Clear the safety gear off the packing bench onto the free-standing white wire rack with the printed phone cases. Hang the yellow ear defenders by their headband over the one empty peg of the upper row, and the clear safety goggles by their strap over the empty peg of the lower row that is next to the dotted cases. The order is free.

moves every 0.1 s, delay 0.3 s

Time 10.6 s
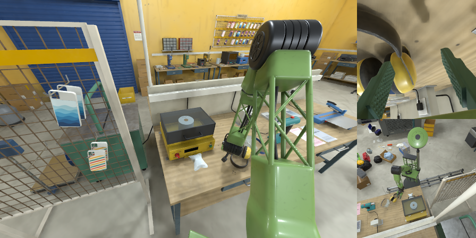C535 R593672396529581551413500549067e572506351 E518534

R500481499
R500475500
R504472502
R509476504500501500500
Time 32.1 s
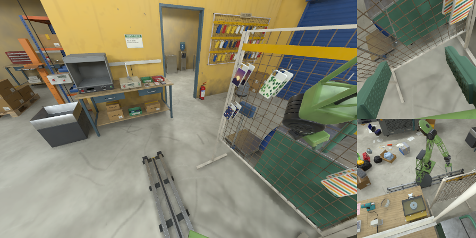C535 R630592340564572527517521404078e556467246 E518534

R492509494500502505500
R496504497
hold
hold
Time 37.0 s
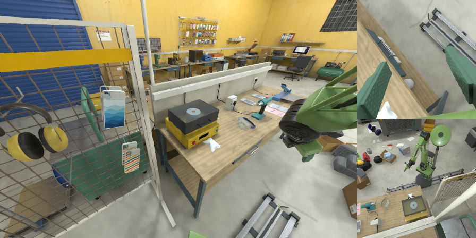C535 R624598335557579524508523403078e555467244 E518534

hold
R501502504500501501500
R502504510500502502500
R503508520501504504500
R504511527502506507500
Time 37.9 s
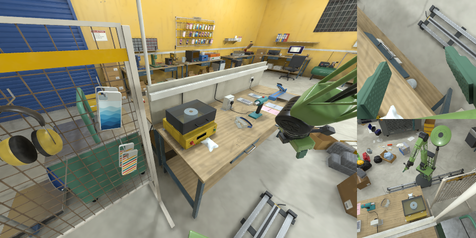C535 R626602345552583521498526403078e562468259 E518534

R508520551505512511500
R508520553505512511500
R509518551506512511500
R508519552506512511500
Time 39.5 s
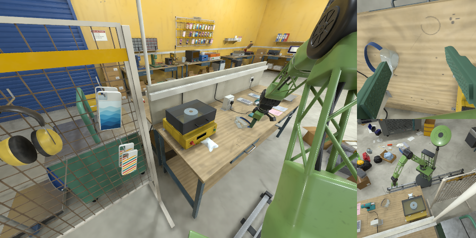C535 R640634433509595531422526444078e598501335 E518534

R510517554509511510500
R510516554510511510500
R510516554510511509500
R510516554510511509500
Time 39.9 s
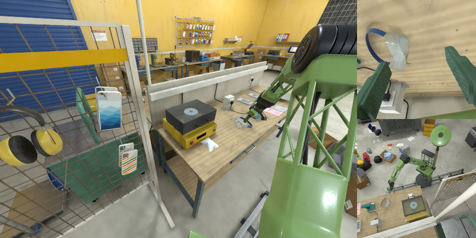C535 R644641456501591542410519461078e605514349 E518534

R509515554511510509500
R510514551510510509500
R508512544509508508500
R507509535508506506500
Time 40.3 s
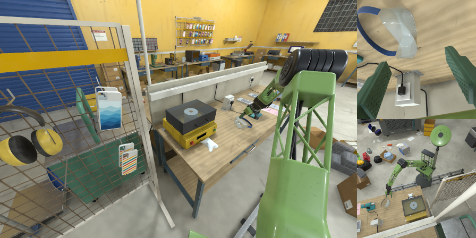C535 R648648479497584554403510478078e611529362 E518534

R505505524506505504500
R503503515503503502500
R501501507502501501500
hold
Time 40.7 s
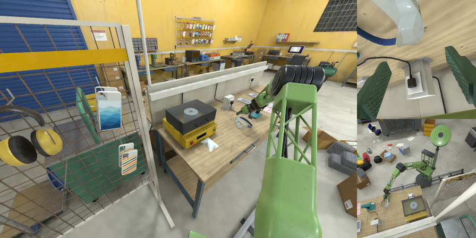C535 R652653497494577564401501490078e615540370 E518534

hold
hold
R500503498500501500500
R500507497
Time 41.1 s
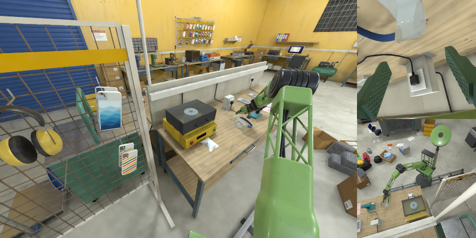C535 R652654499494575565400500491078e615541371 E518534

R499512496500501500500
R499518495500502500500
R499522495
R499524497500501500500
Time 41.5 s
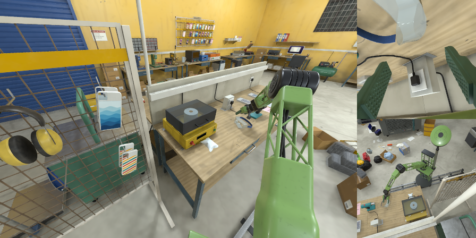C535 R652656498495575565400500492078e615542371 E518534

R499524500
R499523503
R500522504
R500519504
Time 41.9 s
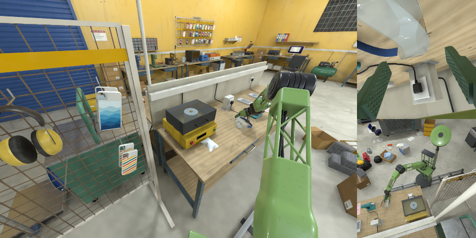C535 R652665497496575566400500494078e616546374 E518534

R499515504
R499513503
R500509502
R500505502
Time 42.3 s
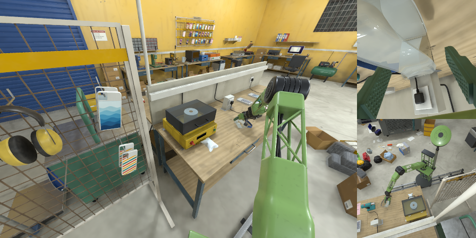C535 R652674498496575566400500494078e617552377 E518534

R500502501
hold
hold
hold
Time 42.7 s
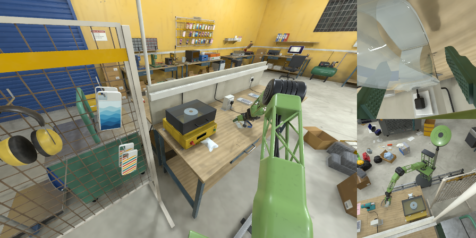C535 R651677499496575566400500494078e617554379 E518534

hold
R500500500500500500460
R500500500500500500460
R500500500500500500460
R500500500500500500460
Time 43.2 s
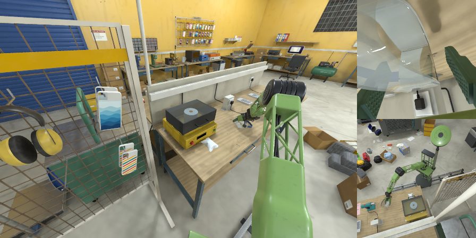C535 R652677499496575566400500494076e617554379 E518534

R500500500500500500460
R500500500500500500490
R500500500500500500490
R500500500500500500490
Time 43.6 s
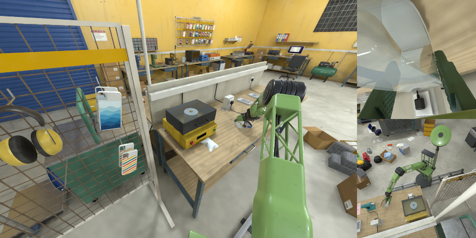C535 R652677499496575566400500494049e617554379 E518534

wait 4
R500497500
R500494500
R500487498
R500480496
R499472491500499500500
R498470487499497499500
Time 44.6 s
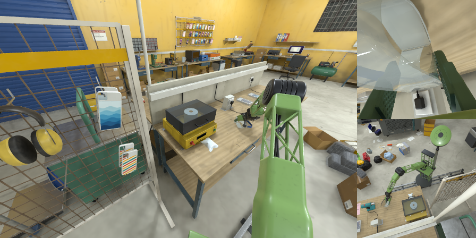C535 R651676499496575565400500494049e617552378 E518534

R496471482499493498500
R494475477499490497500
R491481473499487497500
R488486471500484496500
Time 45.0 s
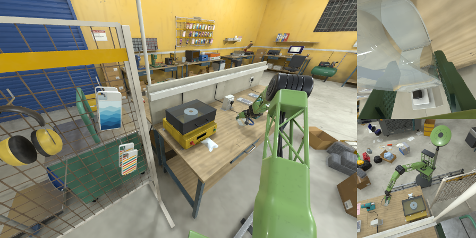C535 R651664495495576565400501491049e616542372 E518534

R487490470500482496500
R487491470500482496500
R487491469501481496500
R486491469502481496500
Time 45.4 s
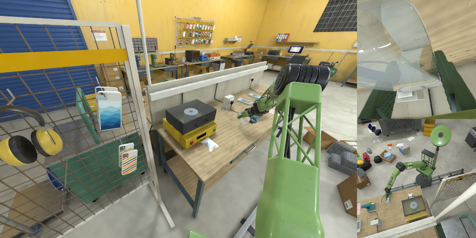C535 R647657484487576563404507471049e616533364 E518534

R486491468503481496500
R485492469503481497500
R486492470504482497500
R486492470505482497500
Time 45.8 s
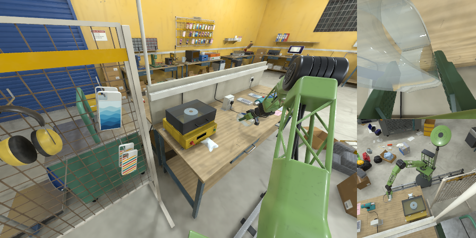C535 R641653471475576560416514447049e616526357 E518534

R485493471505482497500
R484493472506482498500
R483494473507482498500
R484495472508482498500
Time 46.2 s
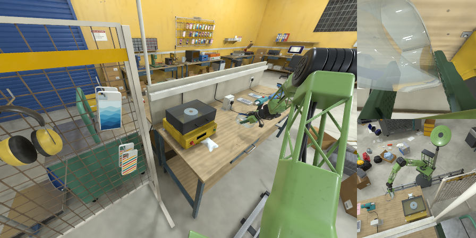C535 R635649458464574557433522429049e617520350 E518534

R484494472508482499500
R484494473508483499500
R483494473509483499500
R483494472510484499500
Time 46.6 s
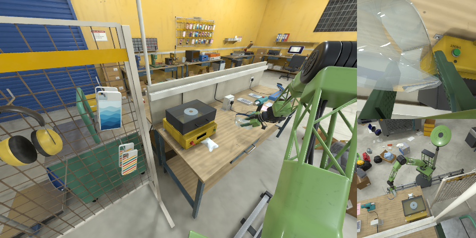C535 R628646446452570553455532417049e618516345 E518534

R483494473511484500500
R482495474512484501500
R482497475512485501500
R481497476512486501500
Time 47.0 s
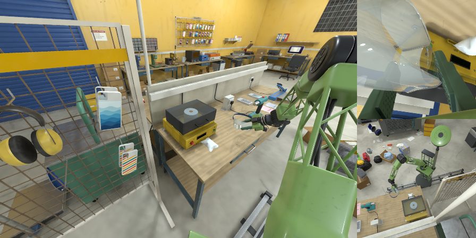C535 R621644434441564550475545414049e619513341 E518534

R480498477513486501500
R480499478514486501500
R480499478514487502500
R479498477514488503500
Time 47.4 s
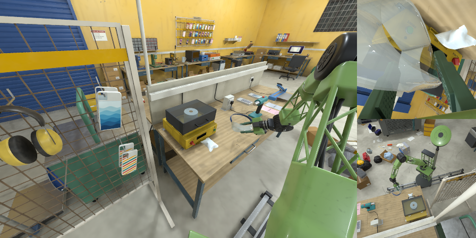C535 R613642424430554547493560420049e620513339 E518534

R480499478515488503500
R480499478515489503500
R479499478515490503500
R478498478516490504500
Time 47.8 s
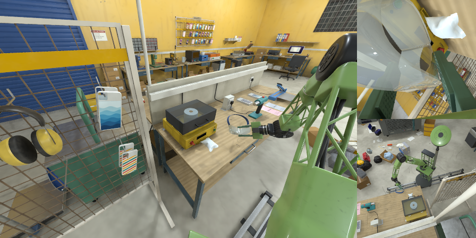C535 R604641414421543544505575434049e622514340 E518534

R478499479517491504500
R478500480517492505500
R477501480517493506500
R476502481517494506500
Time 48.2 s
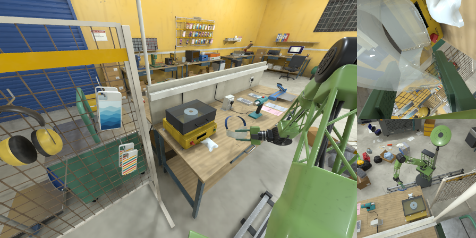C535 R595641405413530540510589455049e624517342 E518534

R476502481517495506500
R476502480517496506500
R477502481516497506500
R478502482515498507500
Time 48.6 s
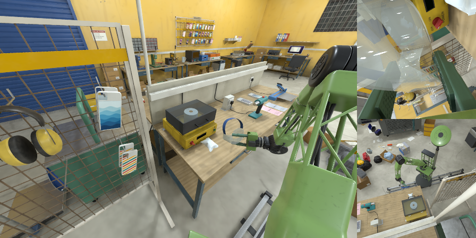C535 R585641397408513537506598480049e626523348 E518534

R481501484514499506500
R484501487511500505500
R489500491507500503500
R493501494504500502500
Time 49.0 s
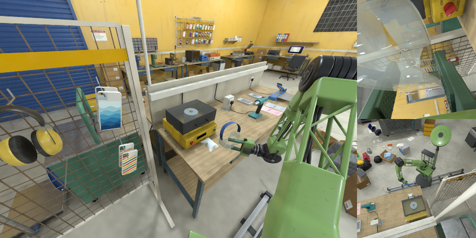C535 R575642389407496535497600503049e627531355 E518534

hold
R499500499501500501500
hold
hold
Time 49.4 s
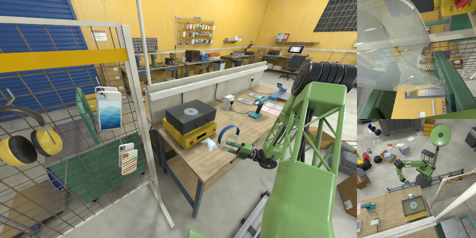C535 R571642385407489535493599513049e627534358 E518534

hold
B498501500
B494504500
B490508501
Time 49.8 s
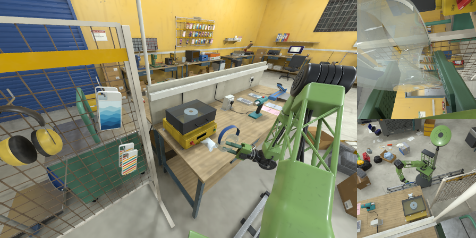C535 R571642385407488535492599514049e627534359 E518534

B486511501
B481513502
B477516502
B474520502
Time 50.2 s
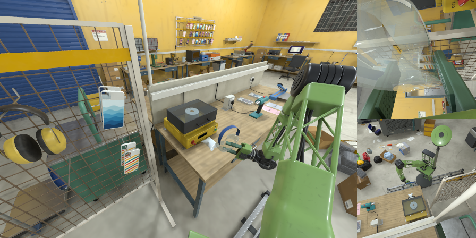C535 R571642385407488535492599514049e627534359 E518534

B470523502
B466525503
B463527504
B460530504
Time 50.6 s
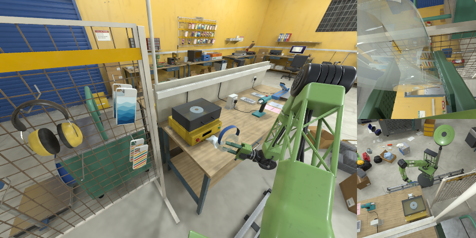C535 R571642385407488535492599514049e627534359 E518534

B457533504
B454535504
B452537504
B450539504
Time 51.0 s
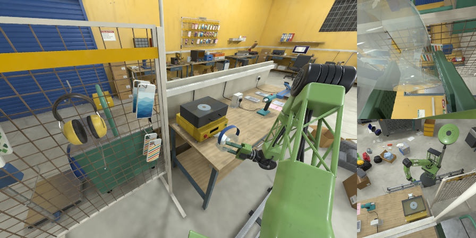C535 R571642385407488535492599514049e627534359 E518534

B447541505
B445542505
B444544505
B443546505
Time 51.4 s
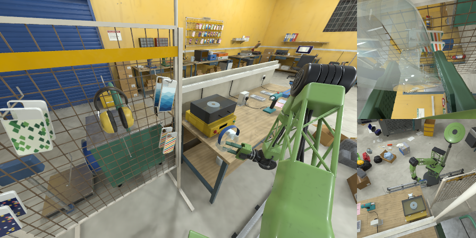C535 R571642385407488535492599514049e627534359 E518534

B442547505
B441547505
B441547505
B441548506
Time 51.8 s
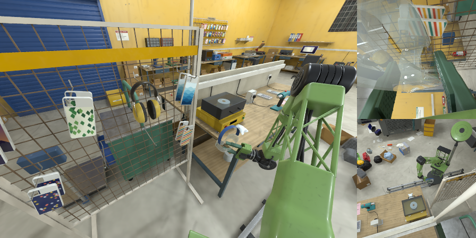C535 R571642385407488535492599514049e627534359 E518534

B441549506
B441549506
B442549505
B444548505
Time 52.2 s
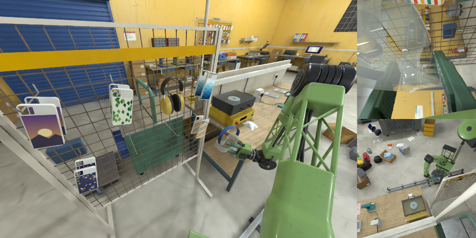C535 R571642385407488535492599514049e627534359 E518534

B445547505
B446546505
B448545505
B450544505
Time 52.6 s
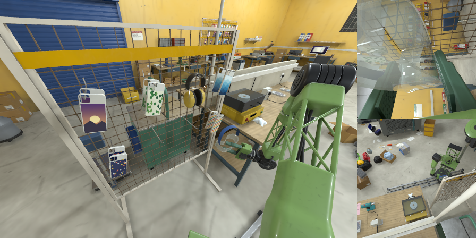C535 R571642385407488535492599514049e627534359 E518534

B452542504
B454540504
B458538504
B461536504
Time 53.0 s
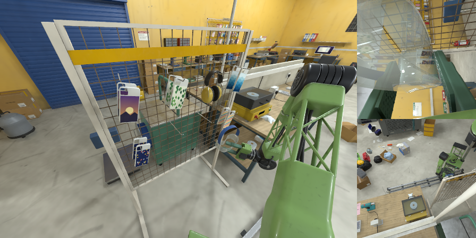C535 R571642385407488535492599514049e627534359 E518534

B463533504
B466530503
B470527503
B473525502
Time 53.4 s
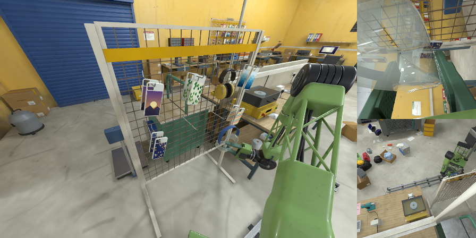C535 R571642385407488535492599514049e627534359 E518534

B476522502
B480518502
B484515502
B488511501
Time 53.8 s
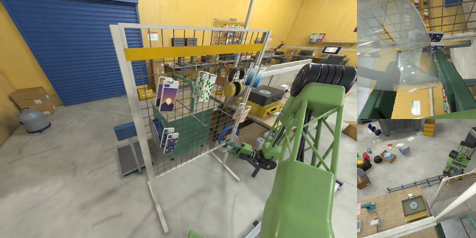C535 R571642385407488535493599514049e627534359 E518534

B491508501
B496505501
hold
hold
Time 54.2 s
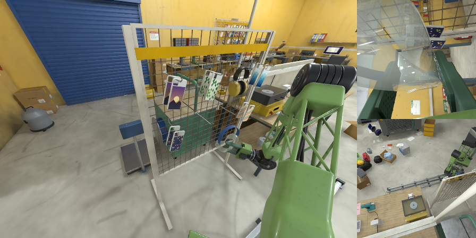C534 R571642385407488535492599514049e627534359 E518534

hold
hold
hold
R495500504
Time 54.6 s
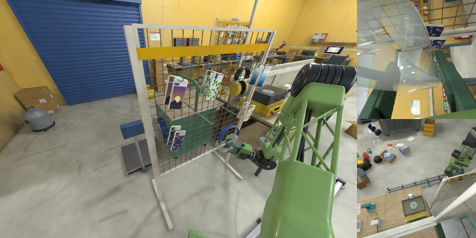C535 R571642385407488535492599514049e627534359 E518534

R490500509
R481501517
R476501523
R474501528500499500500
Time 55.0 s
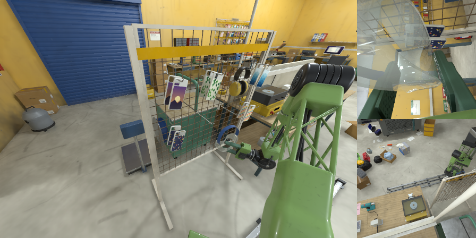C535 R569642387407488535492599514049e625534360 E518534

R477500529
R480500531
R482500531
R483500531
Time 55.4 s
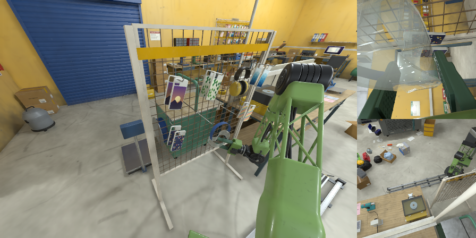C535 R559643398406488533492599514049e613535367 E518534

R484500530
R485502528
R487504524
R490509518
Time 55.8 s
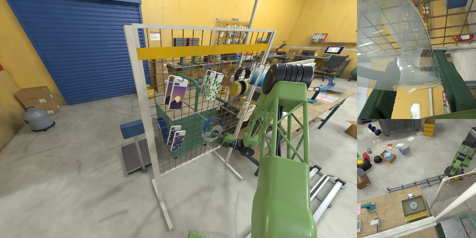C535 R551643411406488533492599514049e604536372 E518534

R493513512
R496515508
R499515504
R500513501
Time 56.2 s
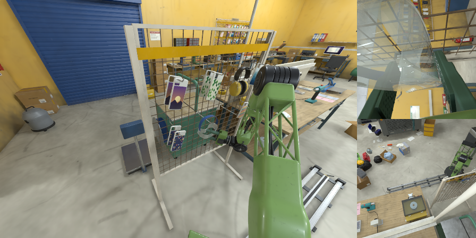C535 R547646419407488534492599513049e599540377 E518534

R500510500
R500506500
R500504500
hold
